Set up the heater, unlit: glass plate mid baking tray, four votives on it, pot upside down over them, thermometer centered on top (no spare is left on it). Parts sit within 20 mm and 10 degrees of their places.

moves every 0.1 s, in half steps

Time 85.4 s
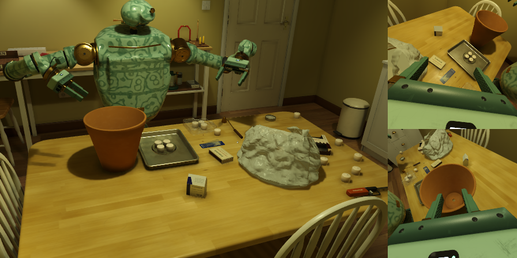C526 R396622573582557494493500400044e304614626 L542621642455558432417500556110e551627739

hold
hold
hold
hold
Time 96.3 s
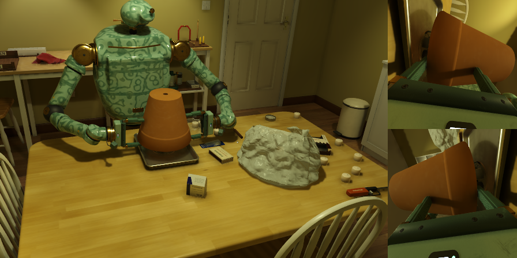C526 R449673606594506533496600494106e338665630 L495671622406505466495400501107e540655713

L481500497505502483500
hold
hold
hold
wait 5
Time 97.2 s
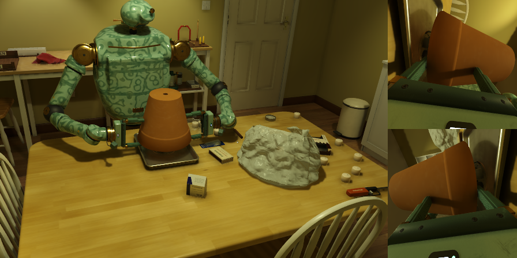C526 R449673606594506533496600494106e339665630 L495671622406505466494400501107e540655712

B501503500
B503511499
B505519499
R518498509497502515500 B505519499
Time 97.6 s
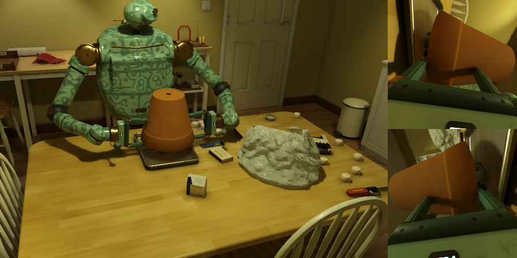C526 R454673607594506533496600494106e343665631 L500671622406505467494400501107e544655713

hold
hold
hold
hold
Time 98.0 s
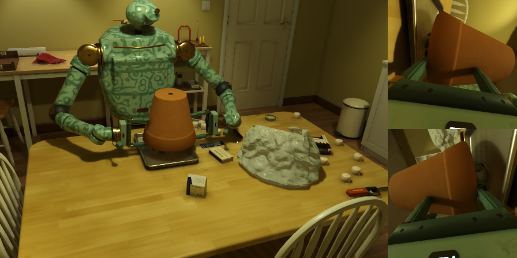C526 R455673607594506533496600494106e345665631 L501671622406505467494400501107e547655713

R520498508
hold
hold
hold
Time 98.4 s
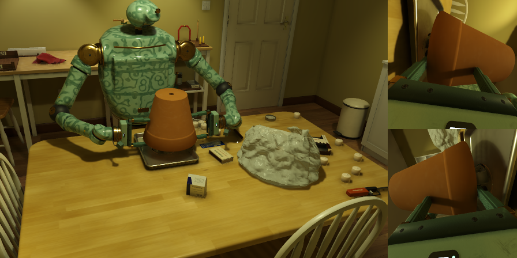C526 R455673607594506533496600494106e345665631 L502671622406505467494400501107e547655713

hold
hold
R514498508 L480500500
hold
hold
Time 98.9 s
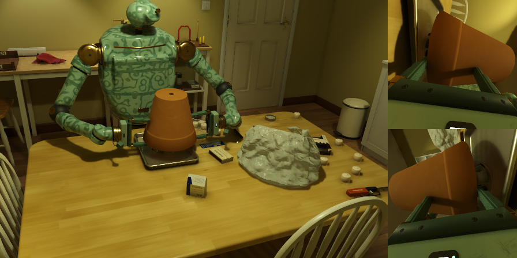C526 R455673607594506533496600494106e345665631 L502671622406505467494400501107e547655713

hold
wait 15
R505504503 L468508494505502483510
R493510497 L457514488
R487514494 L450518485
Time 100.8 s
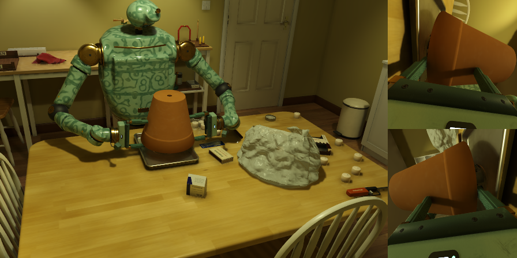C526 R452675605594507533495600494106e344664631 L499673621406507467493400501109e546656712

R489512498 L450512485
R498514502 L457514490
R509514506 L468514494
R516514509 L475514497
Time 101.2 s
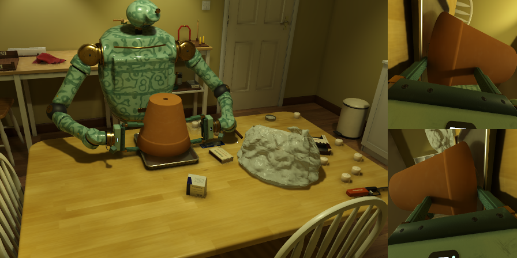C526 R449678604594507533495600493106e342663632 L495676619406508467491400500109e544658710

R518514511 L477512498
hold
hold
R522502508 L479502498
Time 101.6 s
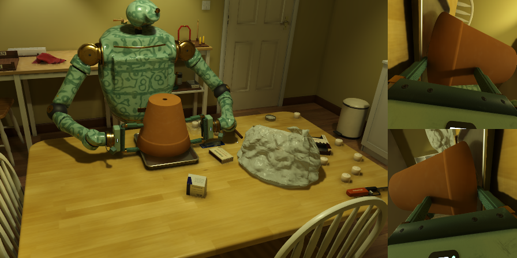C526 R448678604594506533495600494106e342663632 L495677619406509467490400500109e544657710

R520496508 L479492498502502491500
L484488499505502483500
R520496508 L488488502509502472500
R518498511495502515500 L493492503511502463500
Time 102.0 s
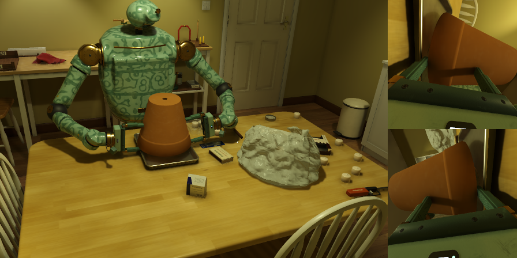C526 R449678604594505533496600495106e342664632 L496675620407517467483402497110e547655711

R518498509495502517510 L495498505513502459500
L499504506514502457500
R516498507493502520497 L501508506516502456500
L497510505
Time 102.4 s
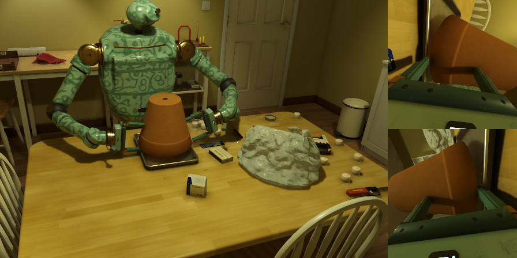C526 R449678604594511533491599493110e342663631 L500675621412536468465407491107e552649711

R514496508494502513500 L486504503508502476500
R507494507492502520500 L480498500
R503494506489502530507
R499496504487502539500
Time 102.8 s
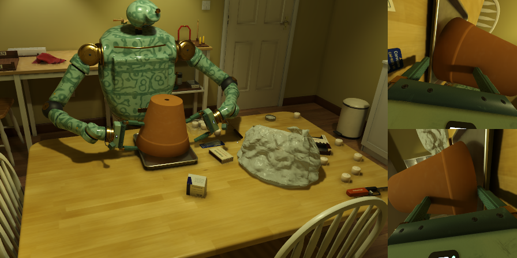C526 R447677603592520533482598490110e339659629 L500677621415542469459409489106e553647711

R496502503484502544500 L478488500501502496500
R494508499483504548500 L478490500503502493500
R494512499481502548500 L479494498
R498508502487502537500 L482496499
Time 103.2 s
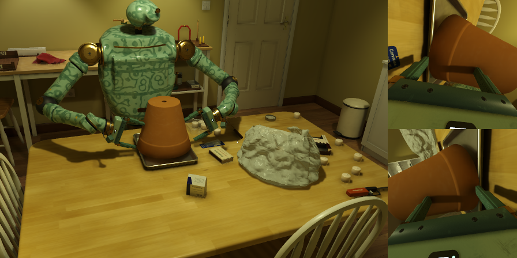C526 R445676602587539530465592484107e334652623 L499675621415543470458410489109e554646711

R498506500501500504500 L502502502500500498500
hold
hold
hold
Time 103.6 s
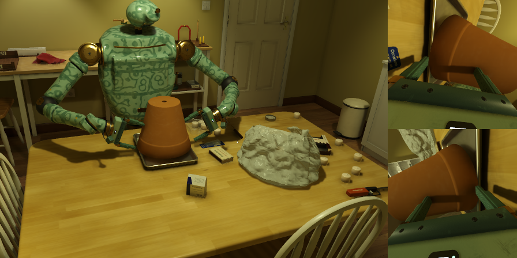C526 R445677602587538531465592485107e335652623 L499676621415543470458410489110e554646711

R498500500498500502497
R498500500498500502500
R489502496495500507500 L513498502502500500500
R478502490494502513500 L523496506
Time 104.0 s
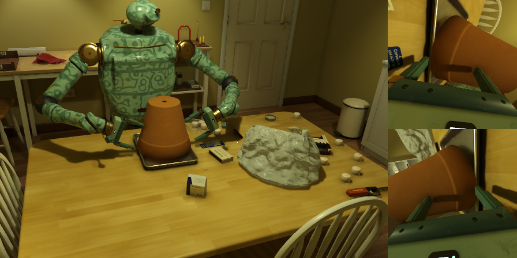C526 R443677602586542530461591483104e334651622 L501676621415544470457410488110e554646711

R475500486495502515500 L528496507502500498500
R477500488494500513500 L523498506
R487500494 L513498502
R496500499498500502500 L504498501
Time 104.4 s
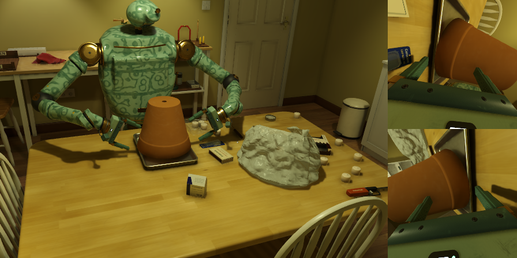C526 R439678600582549528455587480104e331647621 L505676622416545470457411488110e555644712

hold
R500498500
hold
hold
Le494508499
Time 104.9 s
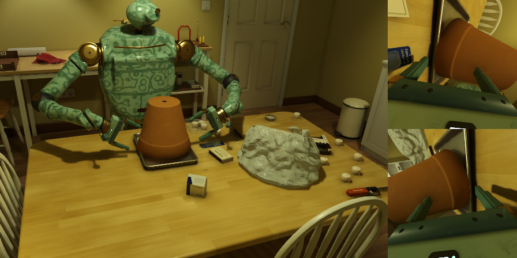C526 R439678599582550528454587480104e331647621 L505676622416545470456411488110e555644712

Le482528501
Le470544502
L498500500e463548499
Le458548496
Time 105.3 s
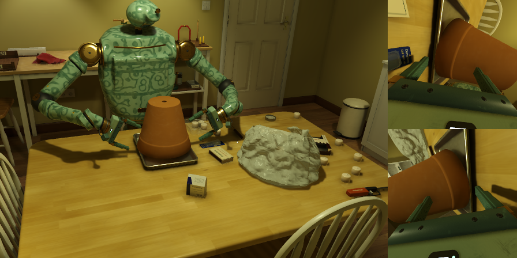C526 R439678599582549528454587480104e331647620 L505676622416545470456411488110e550651712

Le460544493
hold
hold
hold
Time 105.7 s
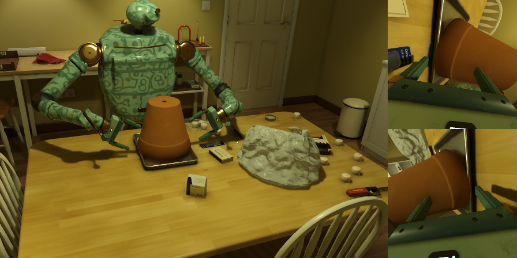C526 R439678599582549528455587480104e331647620 L505676622416545470456411488110e545657712

R483484497502500500500 L516484509500502500500
R468468492 L536464516e518480507
R455446486 L550438519500502498500
R450428483498498498500 L555424524499500496480
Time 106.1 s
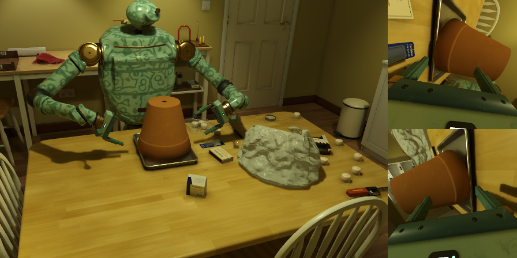C526 R432669597583549528455587481104e327643621 L513667625416546471455411488110e548653713

R450416481489496498500 L564434539498494490500
R453414478479492496500 L571456556495490483500
R456422474460486493500 L576486567493486475500e510454588
R458430469446482492500 L577510575493484471500e493464595
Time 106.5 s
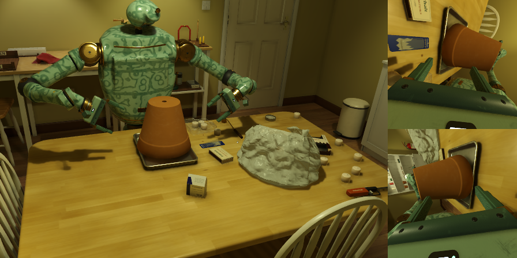C526 R422652591583552523460582459104e319631621 L529660637427556461444418487090e554642726

R457434465438480493500 L578522577492482469500e479474595
R459434465436478494500 L578524577494482469500e468484589
R458434463436478494500 L580524579494482467500e456496581
R459436465438476495500 L582524580494482467500
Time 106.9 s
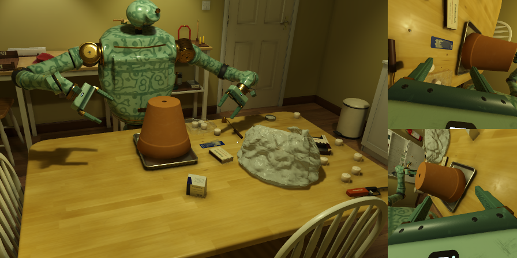C526 R414640584582555512471559425104e313620623 L544664652445567450431430483090e547639745

R457436465437476500500 L582522580492482469500
R459436465437478500500 L584522580492482469500
R464442468443480500500 L584522580494480467500
R468450471451482501500 L585522582494480467500
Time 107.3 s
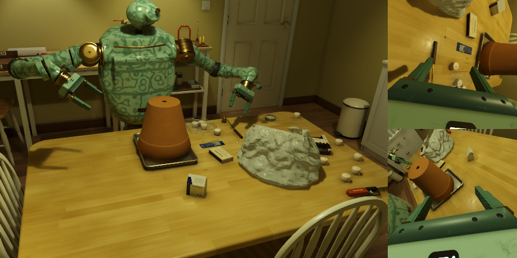C526 R405626576582558498487515402104e309610626 L564669670472574439418448475090e536639758

R476462478464486501500 L585522584494480467500
R483476487478492500500 L585522584494480467500
R493488495490496500500 L585520584494480469500
L585518584492480469500
